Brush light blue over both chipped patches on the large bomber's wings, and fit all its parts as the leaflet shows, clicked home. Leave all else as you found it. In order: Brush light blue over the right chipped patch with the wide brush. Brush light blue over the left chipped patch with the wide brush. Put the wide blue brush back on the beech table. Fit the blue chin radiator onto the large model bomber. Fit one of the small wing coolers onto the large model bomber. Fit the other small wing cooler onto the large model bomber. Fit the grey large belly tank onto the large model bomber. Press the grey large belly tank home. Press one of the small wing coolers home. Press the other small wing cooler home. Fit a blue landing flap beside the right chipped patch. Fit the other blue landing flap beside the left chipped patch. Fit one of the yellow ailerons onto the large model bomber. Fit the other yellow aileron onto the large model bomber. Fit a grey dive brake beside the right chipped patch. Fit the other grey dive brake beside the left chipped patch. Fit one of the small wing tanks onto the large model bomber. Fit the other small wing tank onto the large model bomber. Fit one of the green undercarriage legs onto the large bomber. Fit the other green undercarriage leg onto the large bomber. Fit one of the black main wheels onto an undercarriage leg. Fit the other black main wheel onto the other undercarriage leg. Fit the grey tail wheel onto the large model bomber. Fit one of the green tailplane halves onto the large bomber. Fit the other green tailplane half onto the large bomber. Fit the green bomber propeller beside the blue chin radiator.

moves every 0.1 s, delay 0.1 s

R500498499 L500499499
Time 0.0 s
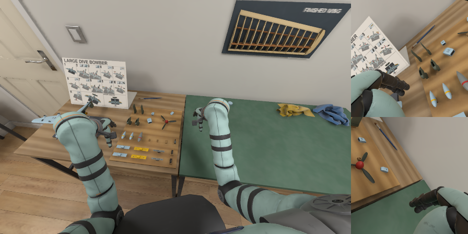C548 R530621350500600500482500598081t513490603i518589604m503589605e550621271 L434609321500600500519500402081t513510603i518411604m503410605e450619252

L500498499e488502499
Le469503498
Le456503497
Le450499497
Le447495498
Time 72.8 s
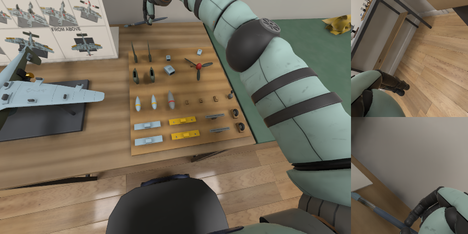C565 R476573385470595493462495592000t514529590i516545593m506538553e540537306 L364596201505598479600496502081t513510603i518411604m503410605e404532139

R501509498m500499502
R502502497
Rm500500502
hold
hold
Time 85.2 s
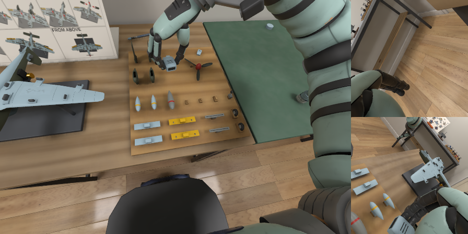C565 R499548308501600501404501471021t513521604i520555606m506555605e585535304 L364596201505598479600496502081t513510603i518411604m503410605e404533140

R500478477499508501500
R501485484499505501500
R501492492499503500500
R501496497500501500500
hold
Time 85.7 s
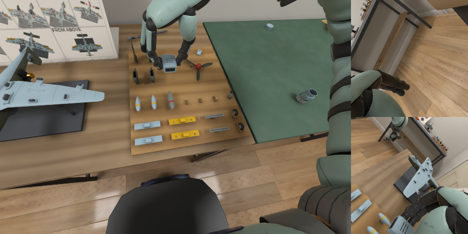C565 R499539297500600500401500485021t513521604i520555606m506555605e587526302 L364596201505598479600496502081t513510603i518411604m503410605e404533140

hold
R501498499 L501498499
R501491498e502490496 L501492499e497495499
R501481497e503477491 L501483498501500500500e494487498
R501475496501500500500e503471488 L501477498e490480497
R502476497e502474489 L501476498e487478499
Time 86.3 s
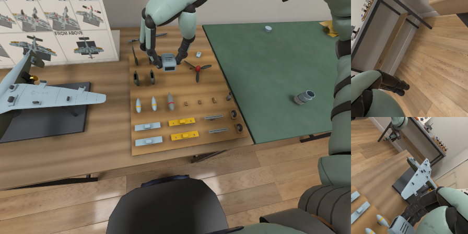C564 R499538298500600501401500485021t513521604i520555606m506555605e587524301 L364596202505598480600496502081t513510603i518411604m503410605e404533140

R501481500e501479491 L500480499e486479501
R500490503499500500500e501486493 L500487501e486484503
R500498504 L501495501499500500500
R501501502 L501499500
hold
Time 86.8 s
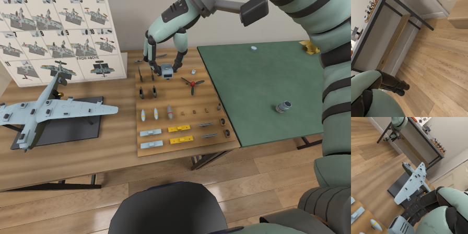C560 R497545307500600501401500484021t513521604i520555606m506555605e586528306 L362602210505598479600496503081t513510603i518411604m503410605e397538148

hold
hold
B500502500
R501498498 B500510500
B500523500
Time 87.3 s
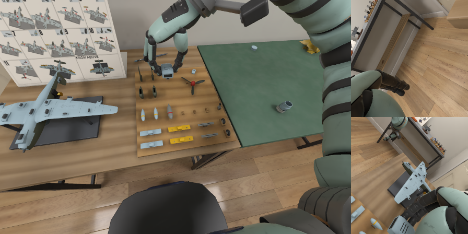C560 R497544307500600501401500484021t513521604i520555606m506555605e586528306 L362601210505598479600496503081t513510603i518411604m503410605e397538147

B499536501
B499547501
B499555501
B499559501
B500558501
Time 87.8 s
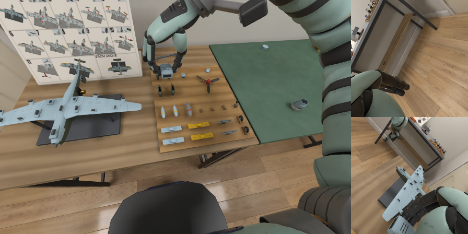C560 R497544306500600501401500484021t513521604i520555606m506555605e586528306 L362601209505598479600496503081t513510603i518411604m503410605e397538147

B500553501
B499544501
B499534501
B500520501
hold
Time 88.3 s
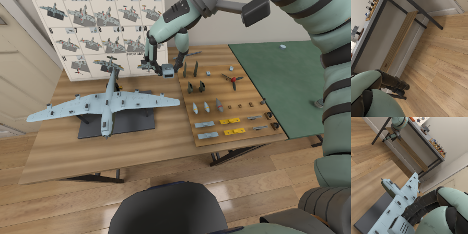C560 R498544307500600501401500484021t513521604i520555606m506555605e589528306 L363602210505598479600495503081t513510603i518411604m503410605e399538147

hold
hold
hold
hold
hold
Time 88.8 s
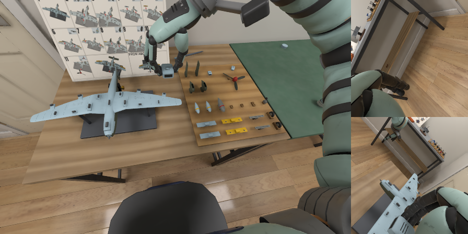C560 R497544307500600501401500484021t513521604i520555606m506555605e586528305 L362601209505598479600496503081t513510603i518411604m503410605e396538147

hold
hold
hold
hold
R493501495
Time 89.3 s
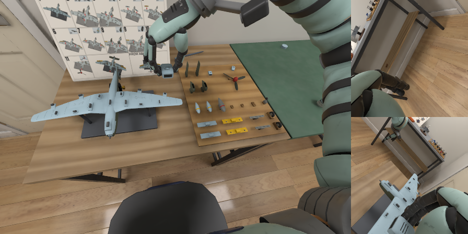C560 R497544307500600501401500484021t513521604i520555606m506555605e586528306 L362601210505598479600496503081t513510603i518411604m503410605e397538147

R484505490
R476509485
R470511482
R466512480
R463514478
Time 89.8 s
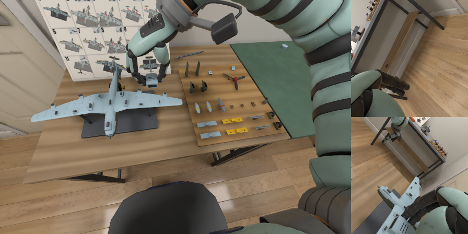C560 R487548301500600501401500484021t513521604i520555606m506555605e578528309 L362601210505598479600496503081t513510603i518411604m503410605e397538147

R462514477
R462514477
R465515479
R470516482
R479518486
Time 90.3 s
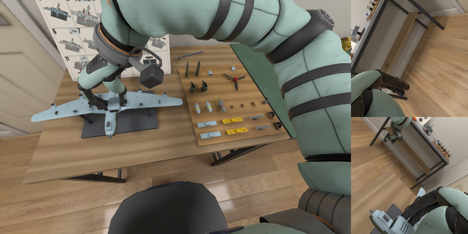C560 R466557289501600500401501484021t513521604i520555606m506555605e558529312 L363602210505598479600496503081t513510603i518411604m503410605e397538147

R487519491
R494518495
R499516498
R501508499
R501501499
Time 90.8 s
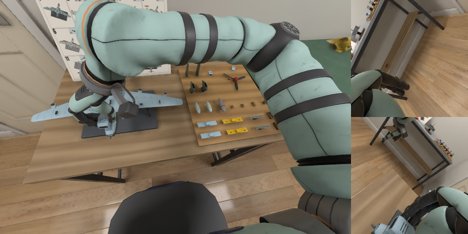C560 R459567285500600501401500484021t513521604i520555606m506555605e551535312 L363601210505598479600496503081t513510603i518411604m503410605e397538147

hold
R501499499
hold
R501500499499499500500
R501502499499498499500
R501503499
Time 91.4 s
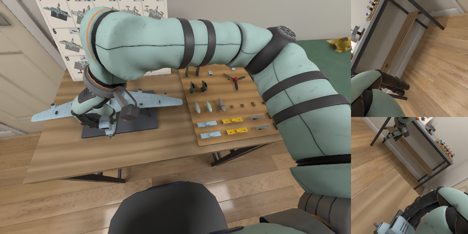C560 R459569285500600500401500483021t513521604i520555606m506555605e551536312 L363601210505598479600496503081t513510603i518411604m503410605e397538147

R501502499
R501502499
R501502500
R501502500
R501502499
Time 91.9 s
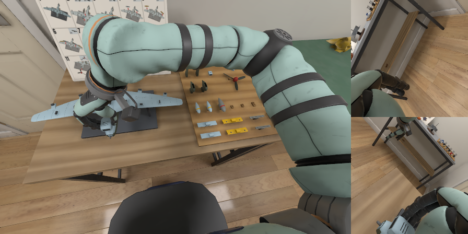C560 R459571285501600500402501483021t513521604i520555606m506555605e550537312 L363601210505598479600496503081t513510603i518411604m503410605e397538147

R501503499
R501503499
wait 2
R501500499
R501499499t501509498i500496498m499497499
R502499499t500503500i500499500m500499500
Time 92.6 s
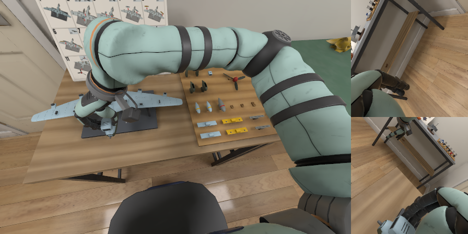C560 R459571285501600500402501483021t513521604i519554605m506554605e550538312 L362602210505598479600496503081t513510603i518411604m503410605e397538148

Rt500499500i500501500m500501500
Ri500501500
Rt500498500i500502500m500502500
R501499499t500498500i500502500m500502500
Rt500494500i500507500m500507500
Rt500494500i500508500m500508500
Rt500496500
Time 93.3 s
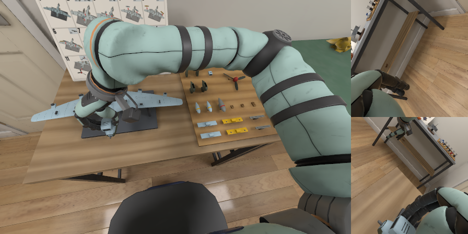C560 R459571285501600500402501483028t512518604i520558606m506558605e550538312 L363601210505598479600496503081t513510603i518411604m503410605e397538147

hold
hold
hold
hold
R501495499
R501491499
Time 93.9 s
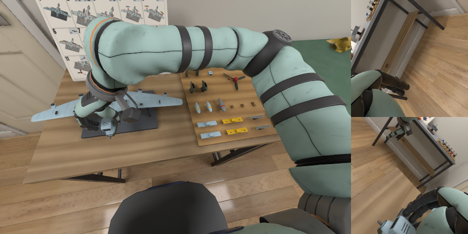C560 R459571285501600500402501483039t512514604i520565605m506565605e550538312 L363601210505598479600496503081t513510603i518411604m503410605e397538147

R501488500
R501486500
R502485499
R502487499
R501492499
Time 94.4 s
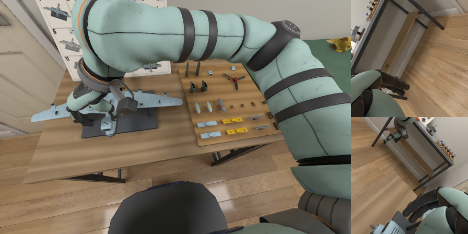C560 R459565285501600500402501483039t512514604i520565605m506565605e550534312 L363601210505598479600496503081t513510603i518411604m503410605e397538147

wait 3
Rt500499500i500501500
Rt500494501i499507501m499492497
Rt500486501i496516501m499479483
Rt500480500i495518500m499473467
Rt501481498i495517497m500481466
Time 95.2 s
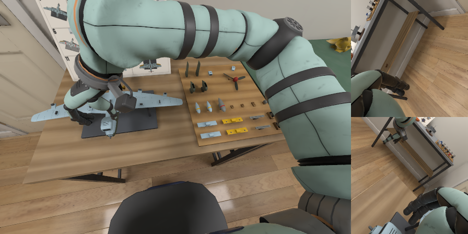C560 R459564285501600500402501483043t512508605i519572607m505556601e550533312 L363601210505598479600496503081t513510603i518411604m503410605e397538147

Rm500493476
Ri497505498m501498487
hold
Rt500499500
hold
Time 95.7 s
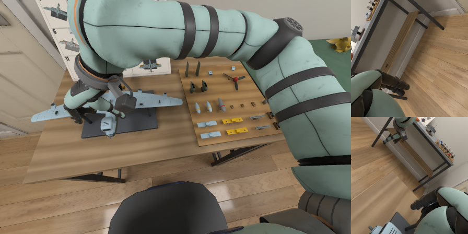C560 R459564285501600500402501483060t513490603i513588604m505537564e550533312 L363601210505598479600496503081t513510603i518411604m503410605e397538147

Rm500500499
R504499502t500504501i500495501
R511500509t500509500i500490498
R520501517t500511497i500488494
R528502524500501501500t499513491i500490490
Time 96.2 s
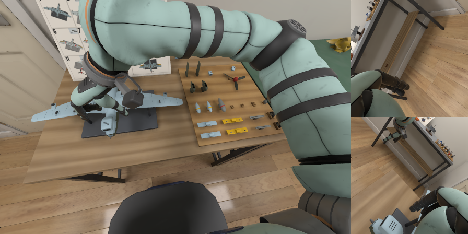C560 R462564288501600500402501483051t513495604i512580606m505537563e553533312 L363602210505598479600496503081t513510603i518411604m503410605e397538147

R534502530t500513487i501491487
R538503533t500511489i501490491
R539503535500501500500t501511493i501490495
R539504535t501510497i501491499
R538504535500501500500t500505499i500495500
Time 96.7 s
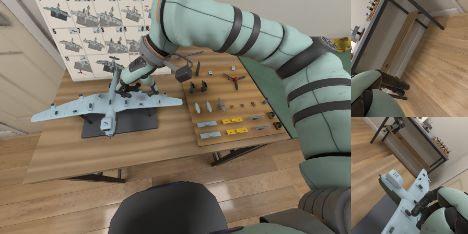C560 R481567306499600500401499484024t513513591i514564591m505537563e573539311 L362601210505598479600496503081t513510603i518411604m503410605e397538147

R539503536i500496500
R539503535500501500500
R539504535500501501500t500501500i500499500
R539504536t501502500
R539503536500501500500t501500500i500498500
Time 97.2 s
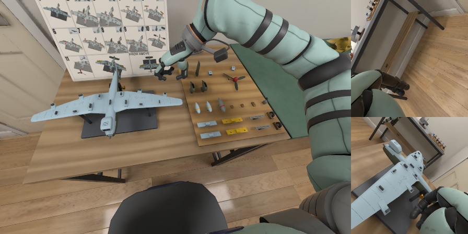C560 R502569326497600499401497486018t513518590i514559591m505537562e589544306 L362601210505598479600496503081t513510603i518411604m503410605e397538147

R538503535t501500500i500500501
R538503534501501500500t500501500i500501500
R539504535501501500500i500501500
R539504535500501500500
R538504535500501500500
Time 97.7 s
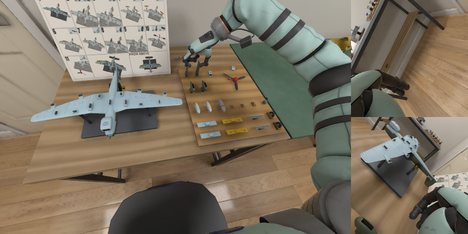C560 R523572346496600499401496487016t514519590i514559592m505537562e596546302 L362601210505598479600496503081t513510603i518411604m503410605e397538147

R538504535501502500500
R538506535
R536510533500501500500
R529517527
R515528514
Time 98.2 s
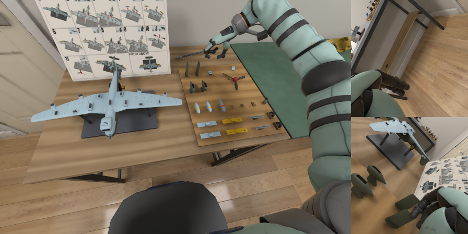C560 R543577365495600498401494489016t514519590i514559592m505537562e593547304 L362601209505598479600496503081t513510603i518411604m503410605e397538147

R503533503
R500528499
R500518499
R499507499
hold
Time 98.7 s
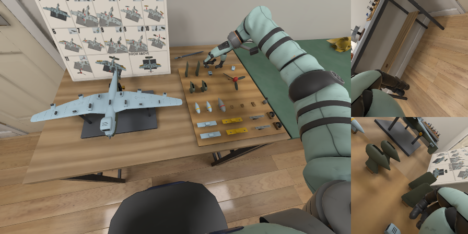C560 R545591367495600498401495489016t514519590i514559592m505537562e591554304 L362601209505598479600496503081t513510603i518411604m503410605e397538147

hold
hold
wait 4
R499504498
R499510498501500500500
R500511499
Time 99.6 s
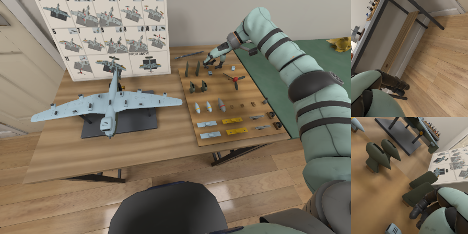C560 R545592367496600499401496489016t514519590i514559592m505537562e591554304 L362601209505598479600496503081t513510603i518411604m503410605e397538147

R501510499
R500509499
R500506499
R500502499
hold
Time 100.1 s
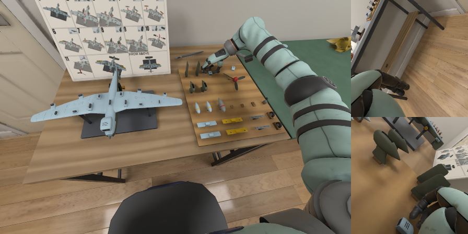C560 R545598367496600499401496489016t514519590i514559592m505537562e591557304 L362601209505598479600496503081t513510603i518411604m503410605e397538147

hold
Rt500505500i500495500
hold
Ri501495500
Ri501495500
Ri501495500
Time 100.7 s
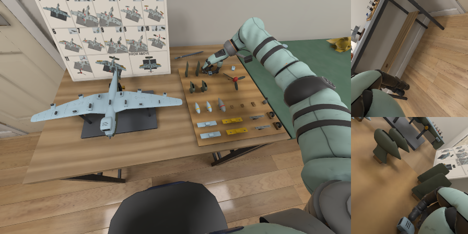C560 R544598367496600499401496489010t514524590i514555592m505537562e591558304 L362601209505598479600496503081t513510603i518411604m503410605e397538147

Rt500501500i500495500
Rt500502500i500495500
Rt500499500i500499500
Rt501502499i501498498m500500499
Rt501504498i501496497m500500497
